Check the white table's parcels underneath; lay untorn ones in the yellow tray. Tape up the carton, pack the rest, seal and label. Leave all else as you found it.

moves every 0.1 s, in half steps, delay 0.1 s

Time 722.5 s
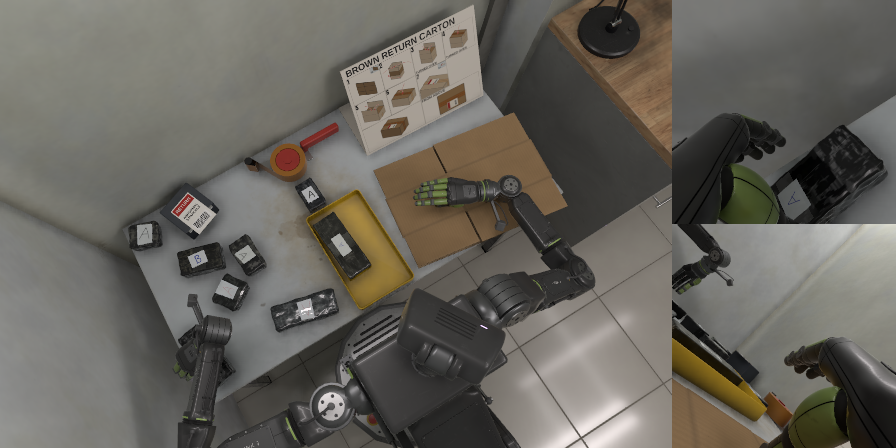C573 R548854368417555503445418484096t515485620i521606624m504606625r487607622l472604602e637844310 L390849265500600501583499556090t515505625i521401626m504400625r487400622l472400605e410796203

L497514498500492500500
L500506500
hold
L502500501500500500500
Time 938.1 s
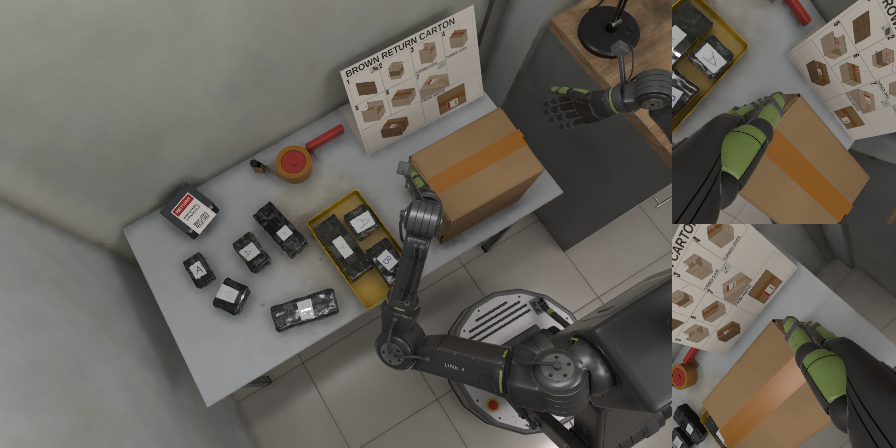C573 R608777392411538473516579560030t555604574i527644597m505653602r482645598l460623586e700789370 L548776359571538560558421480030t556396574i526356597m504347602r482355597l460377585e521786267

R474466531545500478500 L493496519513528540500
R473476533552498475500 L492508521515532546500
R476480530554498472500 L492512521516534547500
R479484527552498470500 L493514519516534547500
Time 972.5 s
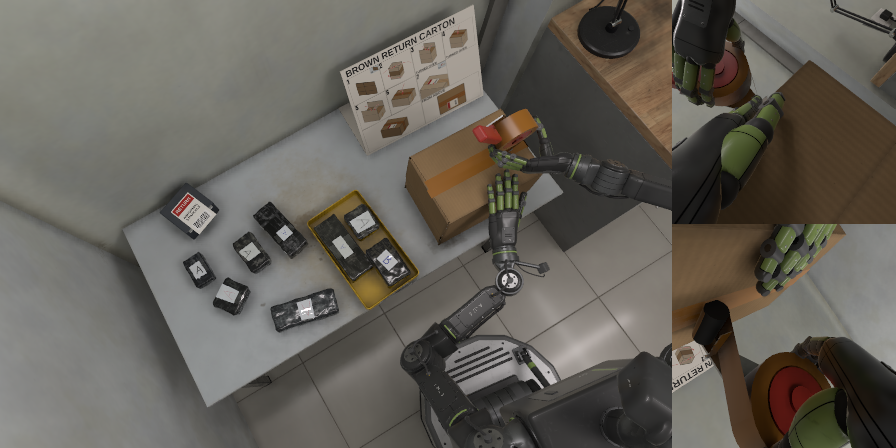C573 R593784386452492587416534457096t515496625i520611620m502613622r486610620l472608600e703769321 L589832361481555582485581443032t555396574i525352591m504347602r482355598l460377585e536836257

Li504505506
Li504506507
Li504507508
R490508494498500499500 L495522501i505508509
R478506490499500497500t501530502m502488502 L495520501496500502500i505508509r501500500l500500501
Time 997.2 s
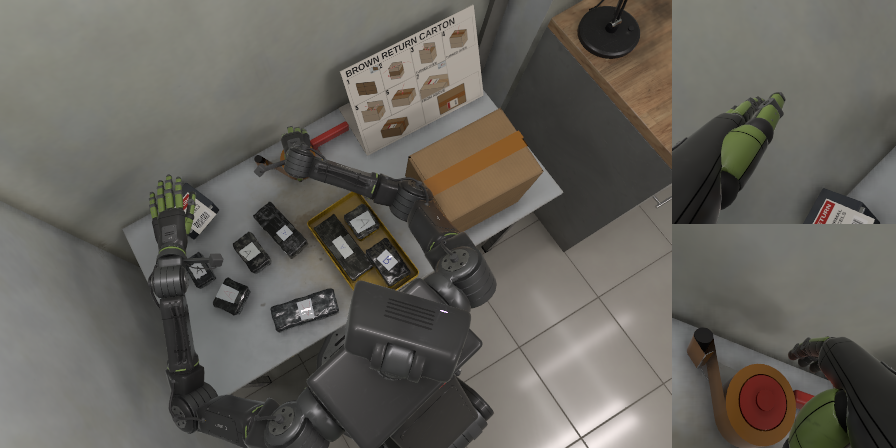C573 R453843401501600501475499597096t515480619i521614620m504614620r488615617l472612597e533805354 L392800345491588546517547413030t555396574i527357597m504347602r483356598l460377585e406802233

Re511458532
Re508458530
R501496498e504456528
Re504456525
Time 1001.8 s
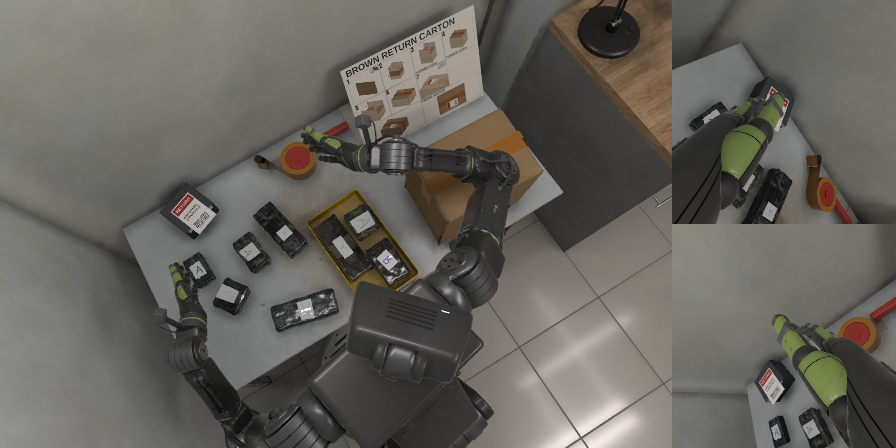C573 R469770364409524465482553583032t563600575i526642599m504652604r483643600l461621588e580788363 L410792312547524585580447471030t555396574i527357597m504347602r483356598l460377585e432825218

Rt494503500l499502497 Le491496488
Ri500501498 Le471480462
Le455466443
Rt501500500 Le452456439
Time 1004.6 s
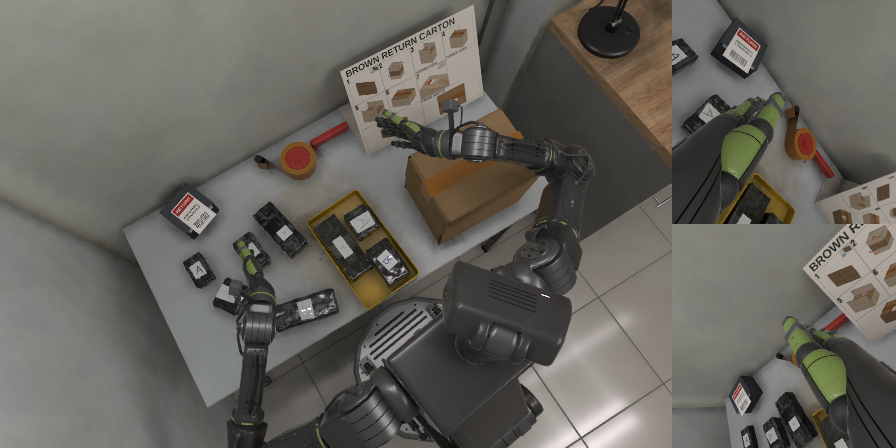C573 R516770373407524471488553584028t556604574i527641600m504653602r483645597l460621588e623788365 L454792326553524582578448465030t555396574i527357597m504347602r483356598l460377585e440793204

Rt499500500 B465441482
Rt498501500 B465440482
Rt496502500 B465440482
Rt495502500 B466441483
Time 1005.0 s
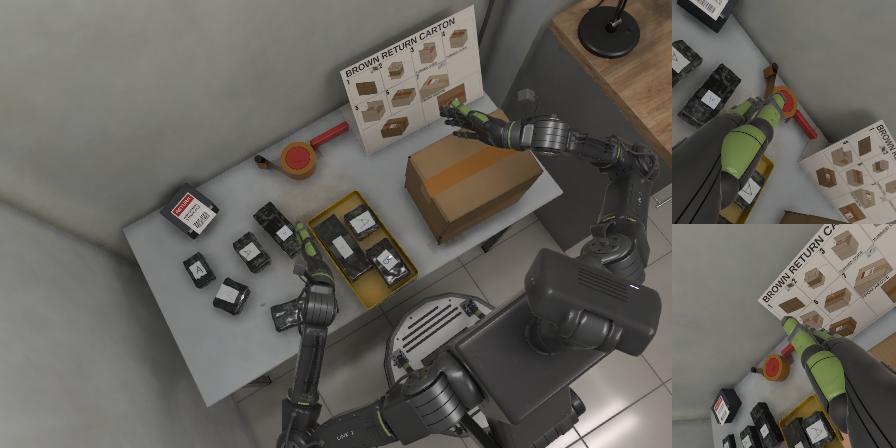C573 R553769379406524477492553585028t556604575i527641600m504653602r483645597l460621588e658788364 L488792335557524579576448461030t555396574i527357597m504347602r483356598l460377585e467793214

Rt498501500 B467443483
Rt502500500 B468446484
Rt502500500 B470449485
Rt502500500 B473454486
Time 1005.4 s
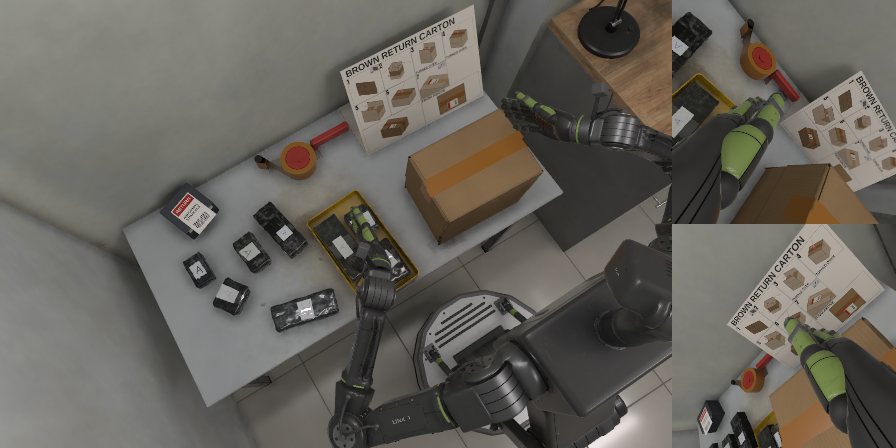C573 R588770382405524481496553585028t554604575i527641600m504653602r483645597l460621588e692788362 L521792342561524576574448457030t555396574i527357597m504347602r483356598l460377585e494793222

B476459488
B480465490
Rt501499500 B484471491
Rt501500500 L495500497 B487478493
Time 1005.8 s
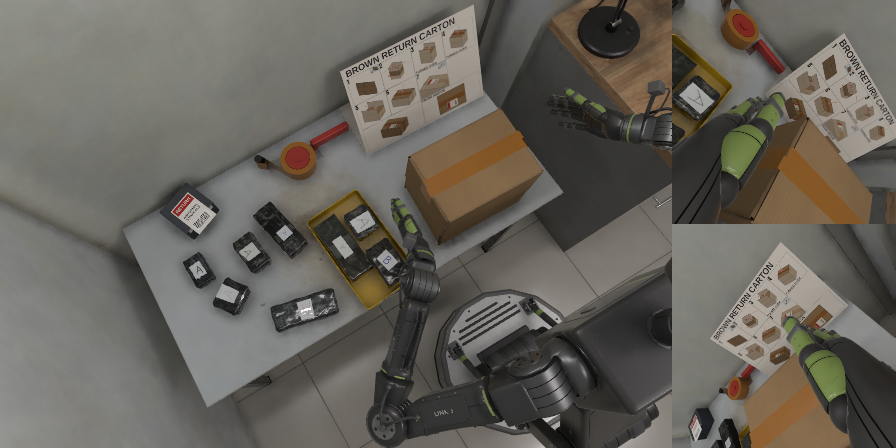C573 R612769383404523485499553585028t555604574i527641600m504653602r483645597l460621588e717788359 L544792345564524573572448454030t555396574i527357597m504347602r483356598l460377585e514793227

B491484496
B496492498
Rt499500500
Rl500502497
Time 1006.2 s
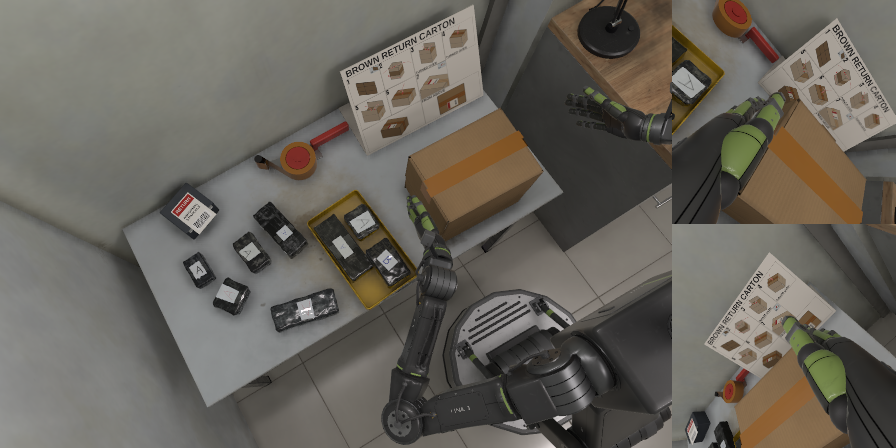C573 R620769383404523486500553585028t556604574i527641600m504653602r483645597l460621588e727788358 L551792346564524573572448454030t555396574i527357597m504347602r483356598l460377585e522793228

hold
hold
L506496497500500500500
hold
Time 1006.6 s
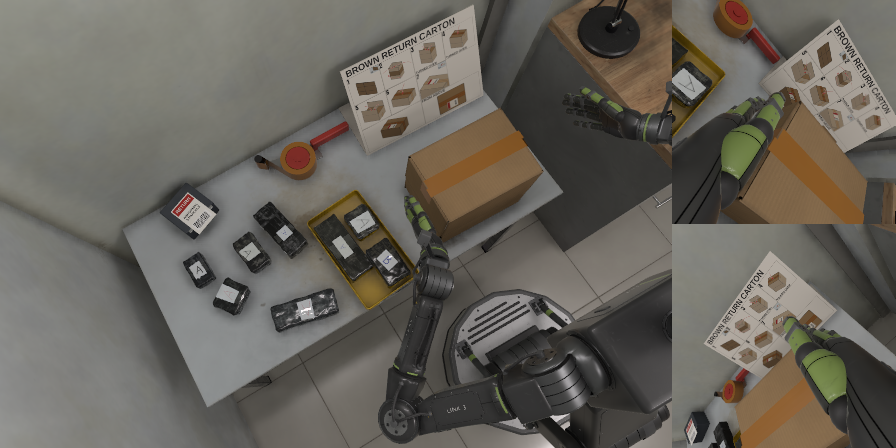C573 R619770383404524486501553585028t555604574i527641600m504653602r483645597l461621588e727788358 L550792346565524573571448454030t555396574i527357597m504347602r483356598l460377585e521793229

hold
hold
hold
R501516498 L501506498
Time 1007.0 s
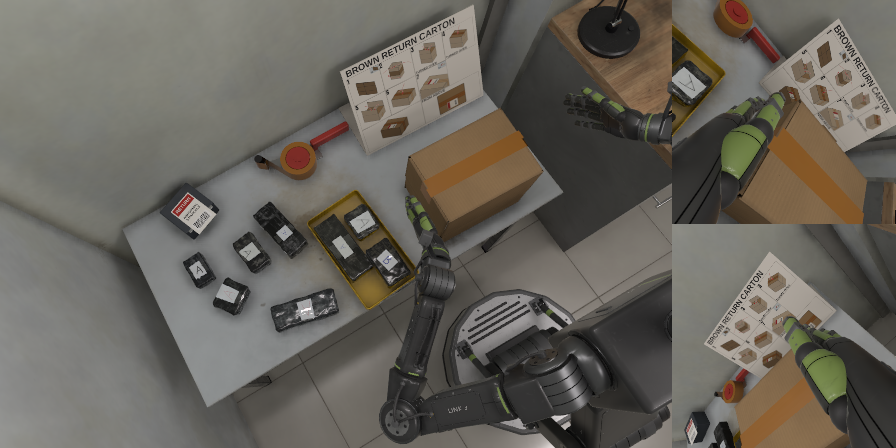C573 R619770383404524486500553585028t555604574i527641600m504653602r483645597l461621588e727788358 L551792346564524573571447454030t555396574i527357597m504347602r483356598l460377585e522793229

R502540497 L501516498
R504570498 L504530498
R504592498 L503542499
R503604499 L503548499
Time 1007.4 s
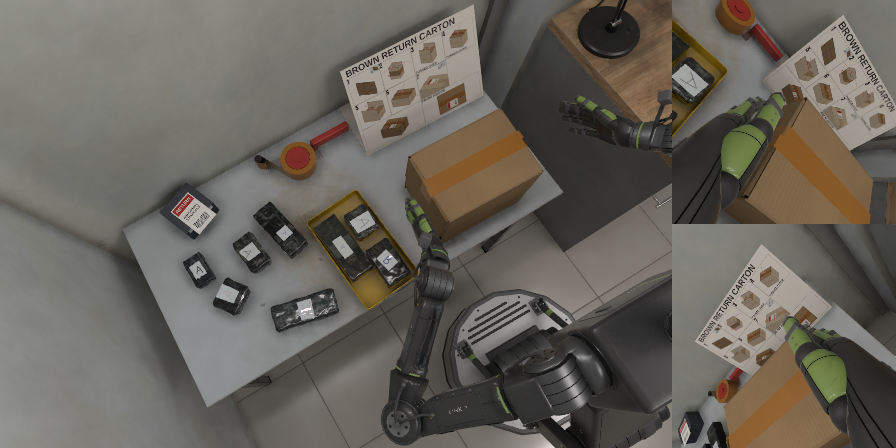C573 R619781383404524486500553585028t555604574i527641600m504653602r483645597l461621588e730791354 L551797346565524573571448454030t555396574i527357597m504347602r483356598l460377585e523795227

R503608499 L503548499
R503608499500502500500 L502548501
R502600497e510530459 L500544500
R502578497 L501534498
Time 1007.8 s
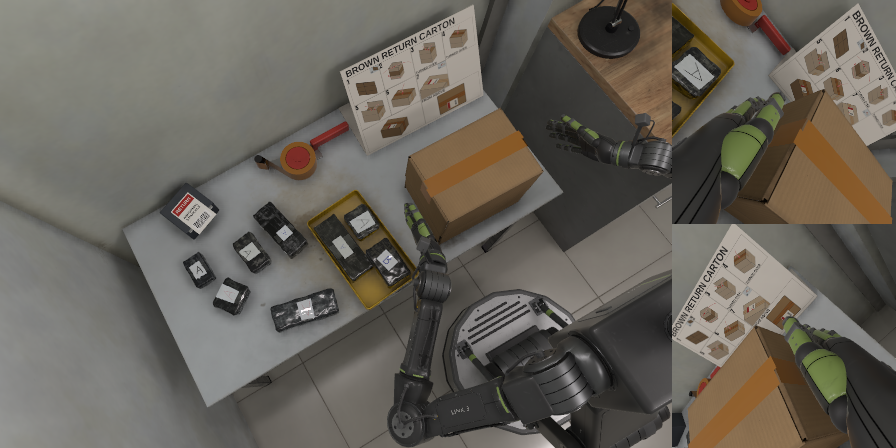C573 R620805383404523486500552585028t555604574i527642600m504653602r483645597l461621588e734800343 L551809346565524573571447454030t555396574i527357597m504347602r483356598l460377585e526799226

R501552498 L501522498
R501524498
L501500498
hold
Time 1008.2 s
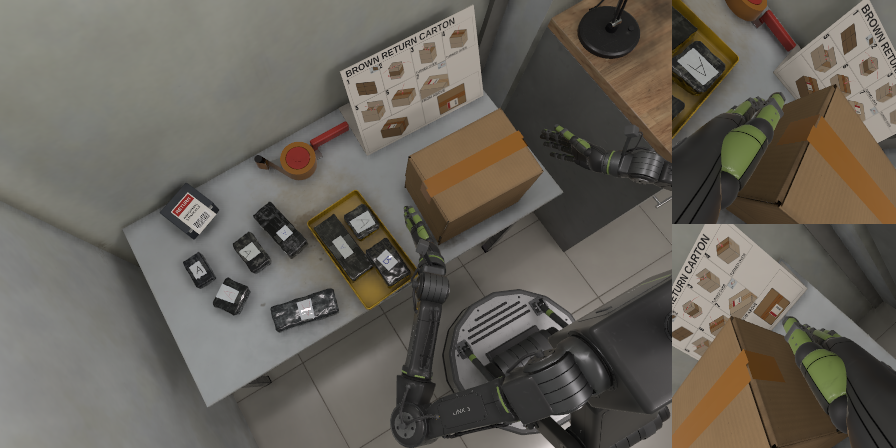C573 R620815383404523486501553585029t555604574i527642599m504653602r483645597l461621588e735803338 L551813346565524573571447454030t555396574i527357597m504347602r483356598l460377585e528801225

L501498498
R499500497502500501500 L503500499503502499500
R489512487512500507500 L513512498513502505500
R479528473527500514500 L525526496527500514500
R467542457537500520500 L541540494539500521500
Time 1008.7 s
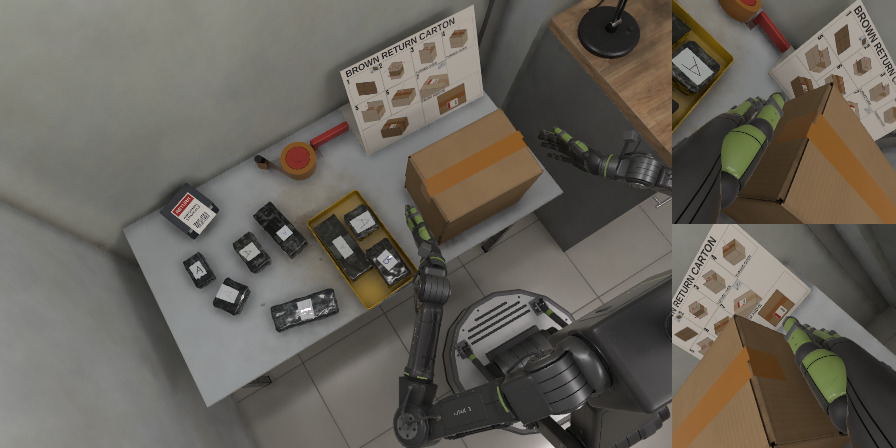C573 R618817381403521488499547588029t555604574i527642599m504653602r483645597l461621588e734806336 L553815347565521574573453450030t555396574i527357597m504347602r483356598l460377585e529803224

R462548450544500524500 L548546493545498522500
R462542454537500520500 L546540497538498518500
R468530465525502513500 L540528503525500513500
R472514477512502507500 L533514508512500507500
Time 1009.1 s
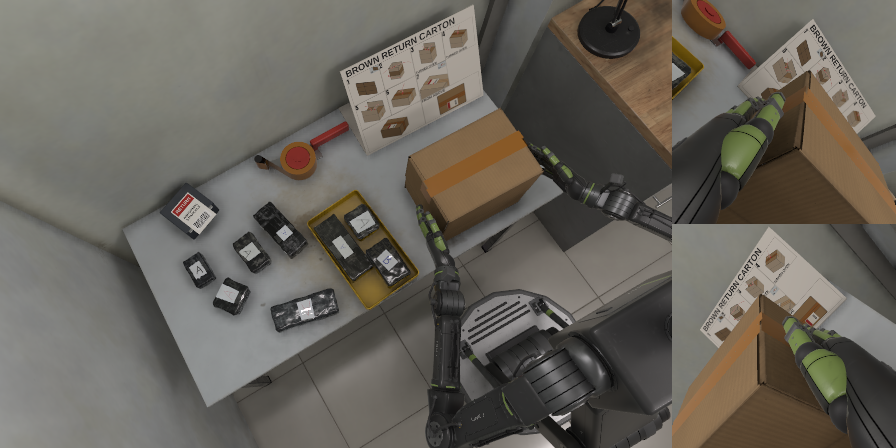C573 R610826372401509492493519598029t555604574i527642599m504653602r483645597l461621587e726822317 L562824346562508578578481440030t555396574i527357597m504347602r483356598l460377585e548817218

R476498486 L523498512
R482472494493500496500 L516472512493500496500
R488444500482500492500i500501499e497494545 L508444514483500490500m500499500
R489424507467500485500i501500499m501499502e493482582 L500424519469500482500i500501501m500499500e445484549
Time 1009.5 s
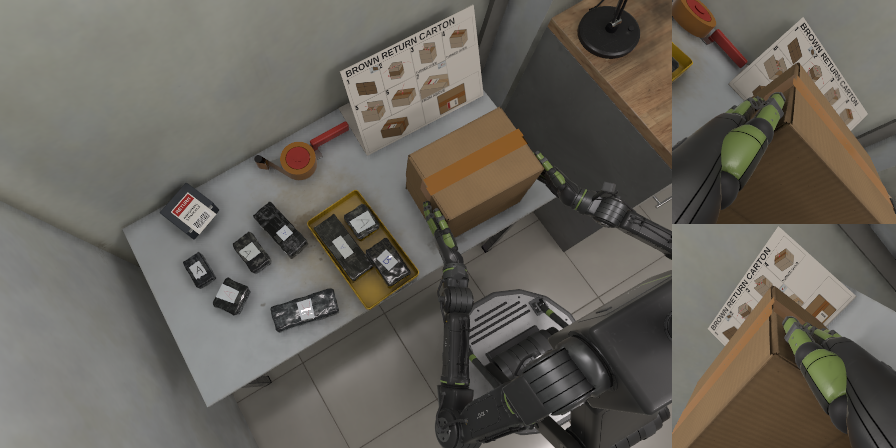C573 R605823369401509493495520598030t555604574i526644597m504654601r483645597l461621587e720826311 L566821348562509578578480441031t555396574i526356596m504346600r482354596l460377585e554822220

R487418513455498478500i501496503m501499502r500499502 L497420524456502476500t503501500m500501502r500501501
R485424521451496476500i501499500r500499502 L493426531450502475500i501501502r500501502l501500501
R484436528450496475500i501496503l499501498 L489440538450504475500m500502503
R481448533450496475500i501500498m501498502l499503496 L486452543451504473500t502501501r500502502
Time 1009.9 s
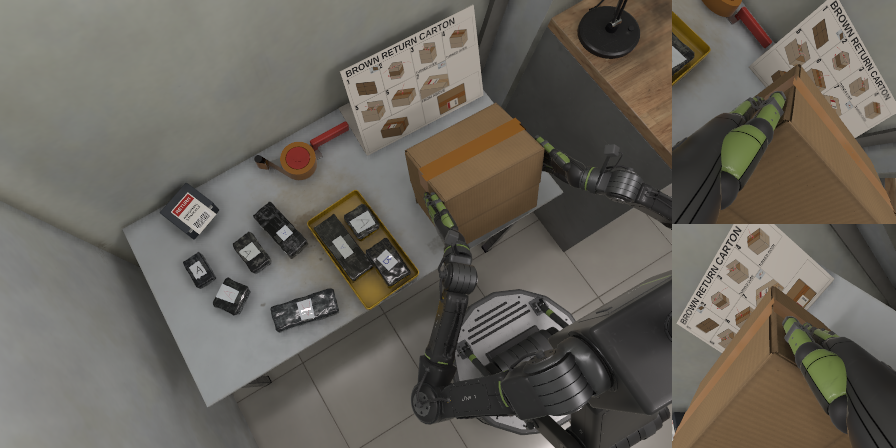C573 R603808374403522489502551586030t555604574i526643597m504654601r483645597l461622587e715821332 L564806354563523574573449454031t557396574i527356596m504345600r482354596l460376584e541817236

R479460539450496475500i501500498l499503497 L486464547449504472500m500502502r500502502l500502502
R477472542450496475500i501500498m501498503 L487478550449504472500t499500501i500501500m500504504l500503503
R476484544450496475500i501500498r499499501l500502498 L486490552451504473500i501500500
R475500546449496477500i501497501l500499500 L482504554451504473500t497499501i500501501m500501501l500500499
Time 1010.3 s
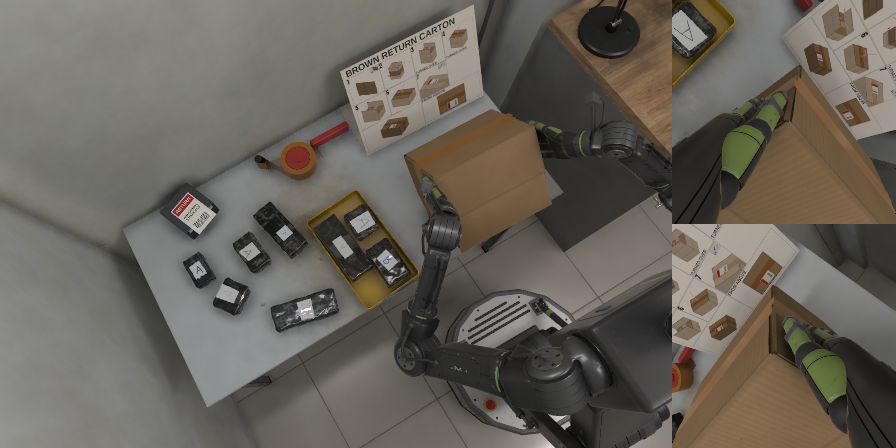C573 R599802384409536478515577561031t555604574i527644597m504655600r483646596l460624584e699811353 L560801364570535563559422478030t558397574i527356597m504347602r482355597l460378586e532808262

R474514548449496477500i501501496m500498503 L481518556451502473500m500501501
R473530546449498477500i501500497m500496504l500500499 L482534554451502473500i499501501r500502502
R474540545450498478500i501502495m500497503r500498502l500502498 L483546553452502474500t499500501
R477546540456498481500i500501500m501496504l500501498 L485550545458502477500t500500501l500499500
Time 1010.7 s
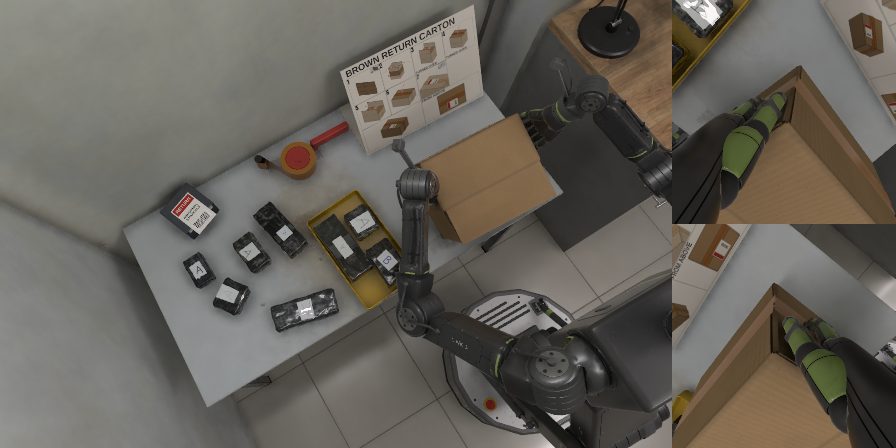C573 R594808394417541462532590529031t555604574i528644593m504655600r482646596l460622587e683801363 L555807376578541547541409510030t556396574i527356597m504346601r482355597l460377584e533798283

R478546533462500482500i499501500m501496505l500500499 L488552537463500480500
R484544523470500487500i499498505m501497503r500498502 L492548525472498484500l500501501
R494536510484500495500m501496504r500498502 L496538511485500491500t499500501m501502502l500501500
R506524506493502500500m501497502l500501500 L492526498l500500499
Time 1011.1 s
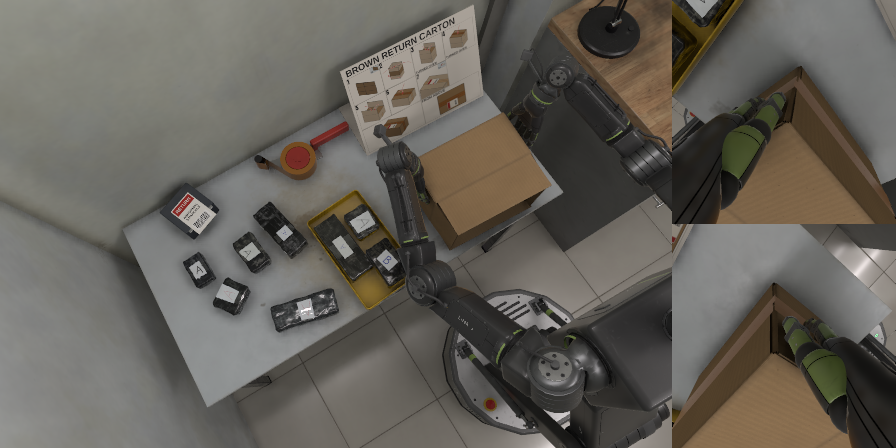C573 R591819401423541451544590507031t555604574i527645595m505654601r482645597l460622586e669792367 L551819383584541537529410532030t556396575i527356597m504346602r482355597l460377585e539789298

R521510508m500496503 L482510487l500500501
R531504507506502506500m500499499r500501499 L478506478508498502500t500500499l500500501
R533508496522500510500m499503496l500500499 L486508469520498509500t501500499m500499499r500499499
R527512481534500518500l499501498 L501512463533500515500t500500499m499499499l500499499
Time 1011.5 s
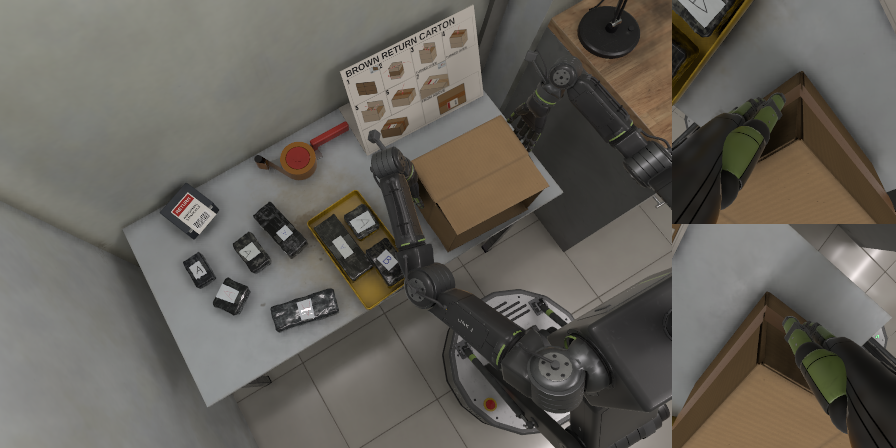C573 R596822403422540453541591509027t555604574i527644597m505648608r482644598l460623585e671793367 L548822380583541538531410529029t555396575i527357597m505348603r482357599l460377585e538789297

R524516468542502523500 L514514460543500521500m499499499l500499498
R521520461548502526500m500504495l499501498 L522516459549500524500e484564393
R521520461549500527500 L524516459550500525500
R520520463550500525500e582550439 L523518460550500525500l500500501
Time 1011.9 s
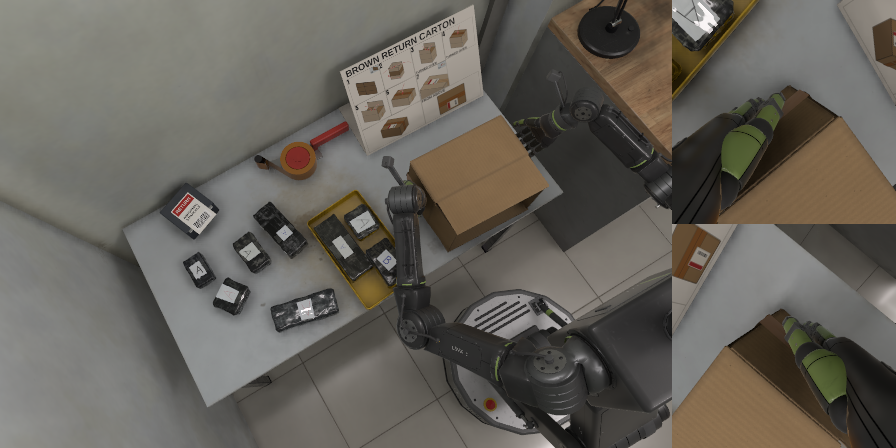C573 R600827397415540467526588539028t555604574i527644597m504650607r482644598l460622587e689807358 L550826372576540551547412499029t555396574i526357597m504347602r482356598l460377584e534804276

R517522464550500525500l500502498 L523520460551500523500
R518524462549500527500 L523520460551500523500
R518522462549500527500l500502497 L523518460550500525500
R518522462549500527500 L522518462550500525500l500500499
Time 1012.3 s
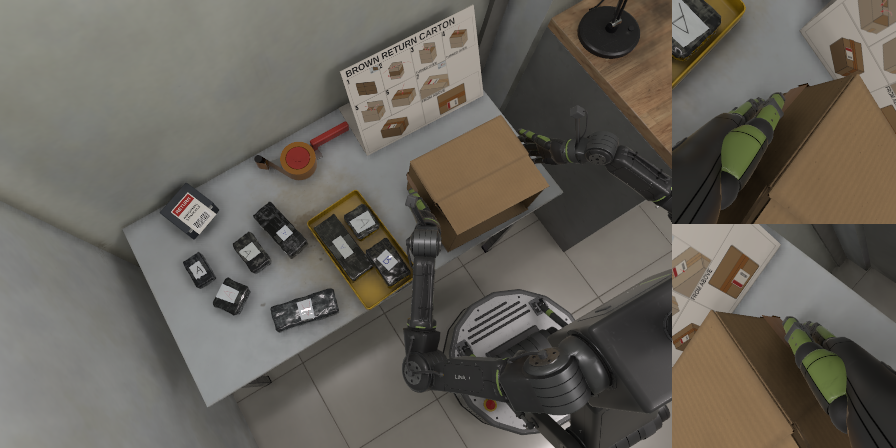C573 R604832389407532480510571570028t555604574i527644597m505650606r482644598l460623586e706818343 L555830364569532565563429468029t555396574i526357597m504347602r482356598l460377585e536815252

R517522464551500528500l500501498 L522520462550500525500
R517524464551500528500l500502498 L522520462551500523500l500500499
R517524464549500527500 L521520464551500523500
R517524468546500525500 L519520467547500523500l500500501
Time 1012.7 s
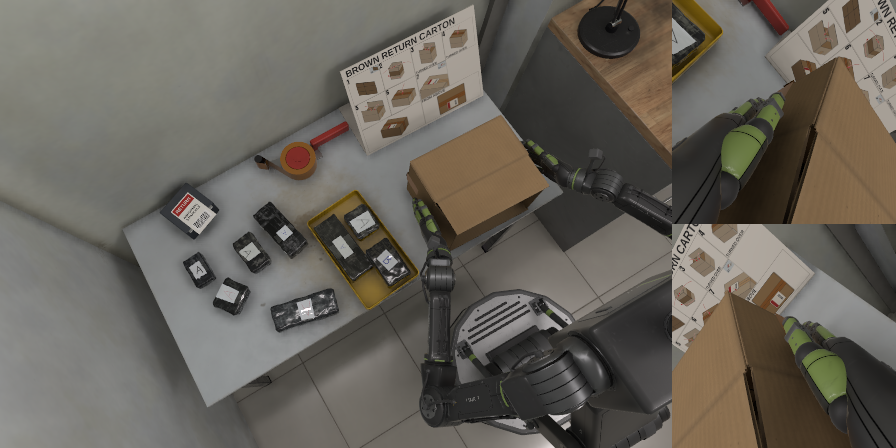C573 R607836381402519489498540592028t555604574i527644597m505650606r482644598l461622586e717824324 L559835357564518574574460446029t555396574i526357597m504347602r482356598l460377584e545821233

R514520473536502521500l499501498 L516516472538498518500
R508512482524502514500 L511512481528498512500
R502504492512500507500 L505504491
Rl500501499 L501500498
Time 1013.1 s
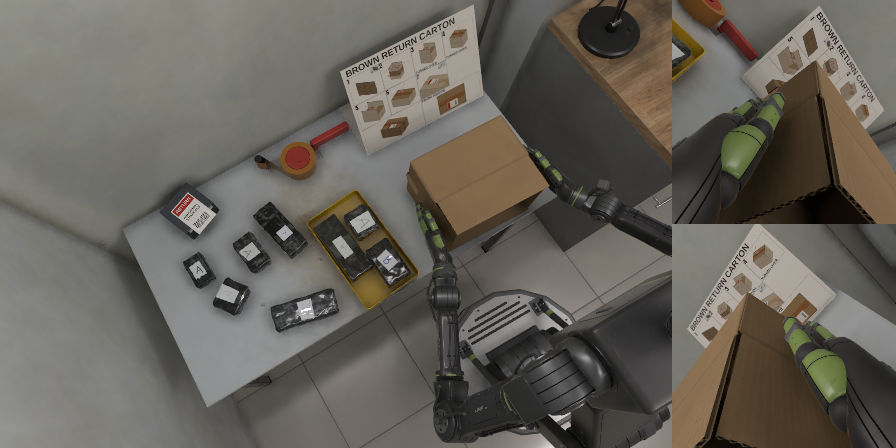C573 R610839377401508493495516599028t555604574i527644597m505650606r482644598l460622586e720826313 L562838351562507578578484440029t555396574i526357597m504347602r482356598l460377585e553823224

R500500500
Rl500502498 L500498500500500500500
R498500499l500502498 L503498502
R493498496 L510498503
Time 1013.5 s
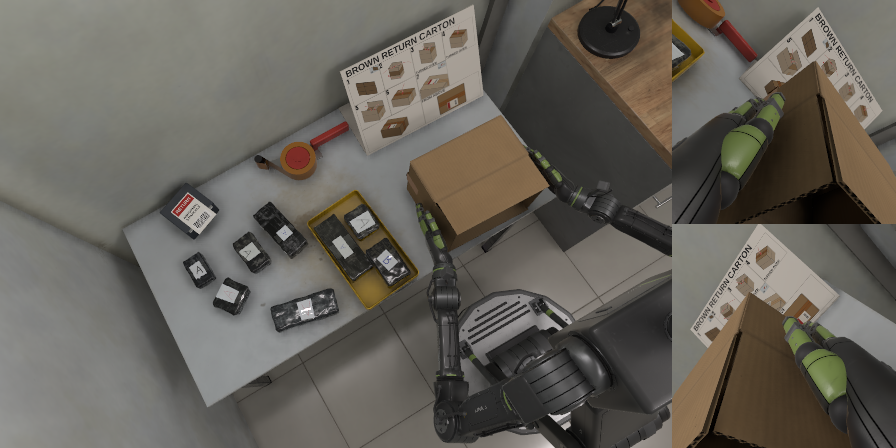C573 R610840377401507493494516599028t555604574i527644597m505650606r482644598l460623585e720826313 L562838351562507578578484440029t555396574i526357597m504347602r482356598l460377585e553823224

R486498492 L515498506
R479496488 L520498509
R478484490497500498500l500499501 L521484512497500498500
R484458495487500495500 L513456513488500493500
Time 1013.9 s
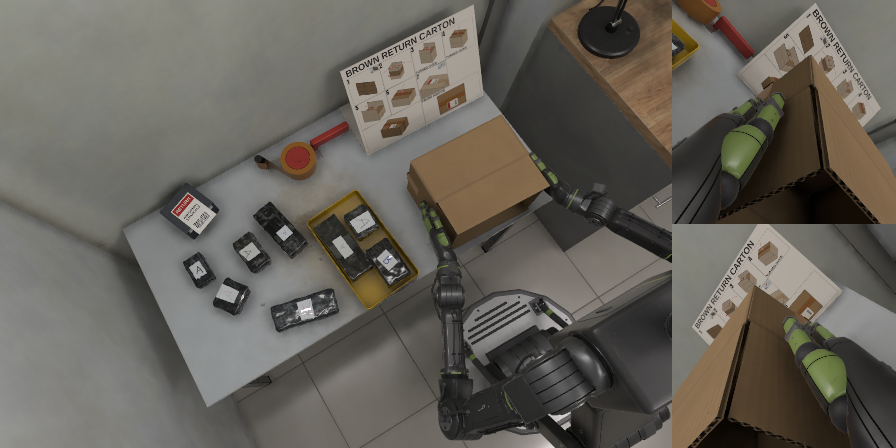C573 R606839375401508493494516599029t555604574i527644597m504651605r482644598l460624584e717827311 L565837353562507578578484440030t555396574i526356597m504346602r482356598l460377585e556825225

R487434502475500487500m501502498e487500518 L505434515475502487500e494502522
R488422512462498482500m501501499e480496549 L499424521463502480500e470496547
R487420518452498479500e468492581 L495424527454502475500i501502502m501502502
R486430524450498475500m501500499 L492434533449502472500m501502503
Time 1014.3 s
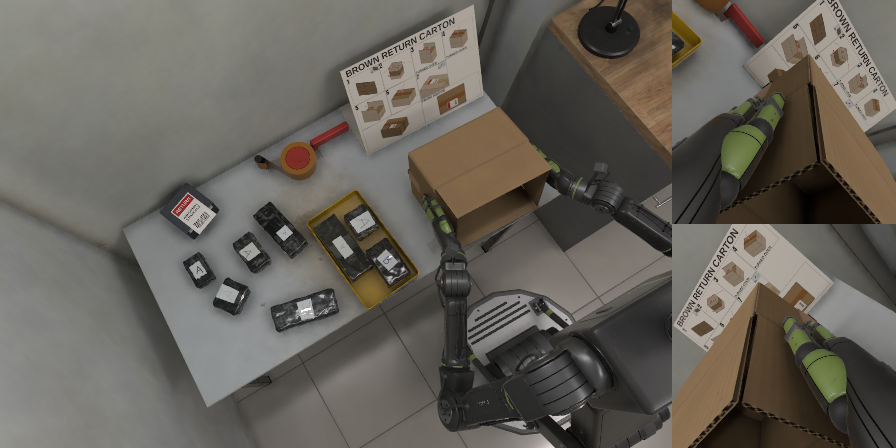C573 R604826377402517491498538592031t555604574i527644596m503655600r482646596l460623585e713828314 L565824357562517576575462447031t555396574i526355595m504345600r482354596l460377585e556826231

R484440530448498474500i500499501m502499500 L490444536448504474500i501502503r501501502
R482450534448496474500m502498501r501498503l500499501 L490454541448504474500m501503503
R481460535450496475500i500499501 L488466544449504472500i500503503m501502502
R482472538449496477500m501499500 L487476546451504473500i500501501m500502503
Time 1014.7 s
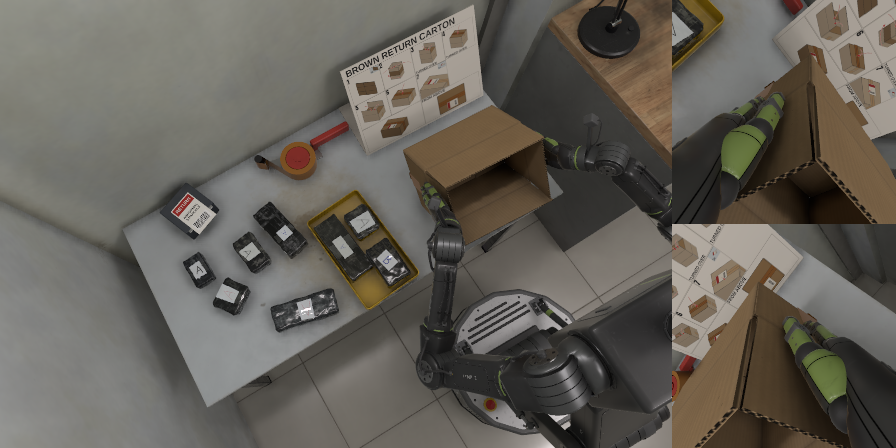C573 R601816384407532482510570571031t555604574i527644596m504655601r482646596l460623585e701823337 L562814365568532567564430468031t555396574i527355596m505346601r483354597l460377585e545821254

R479482539447496476500i500499502m501498500 L486486547451502473500m500503504
R477494542447498476500m501500498 L485500549449502472500i500503503
R476506544449498477500m501500497r500497503 L482512550451502473500m500502502r499502501
R475518543452498479500m500499498 L483522548454502475500t501500500i500503503
